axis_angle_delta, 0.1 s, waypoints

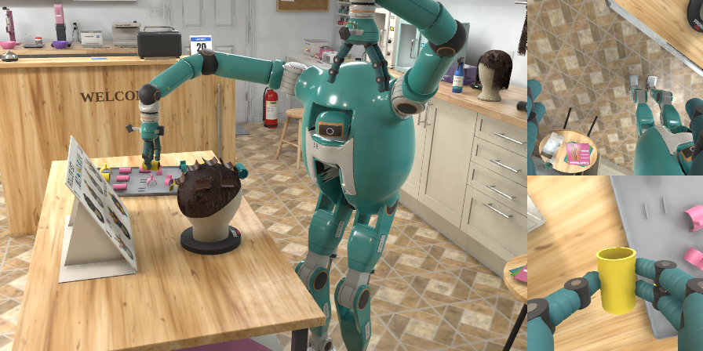R 556 -424 129, 4 -1 -100, -80 -60 -2, 26, tips 0 -20 145, 12 23 146, -12 24 146. L 468 315 496, 0 0 -100, 0 -100 0, 126, tips 0 75 145, 12 -74 147, -12 -74 147. Base. Camera 1581 1047 722, -69 -64 -34, -68 73 2

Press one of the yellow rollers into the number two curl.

right position: 0.9 9.1 4.8; rotation: -0.05 -0.19 -0.98 16.5; gripper: 1.2; thumb: 0.0 3.0 -1.6; index: 0.0 -2.6 -1.0; middle: 0.0 -2.6 -1.0
left position: 0.0 0.0 0.0; rotation: -0.90 -0.41 -0.17 0.2
base: 0.0 0.0 0.0
